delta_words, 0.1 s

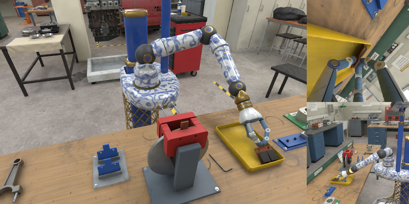R 439 561 515, 22 57 -79, 15 -82 -55, 7, tips 0 -13 146, 6 8 145, -10 8 143. Base. Camera 608, -1 56 83, 100 1 0

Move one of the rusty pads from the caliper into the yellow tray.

R up 1 open 25t500485499i515506500m486507503 B500500500
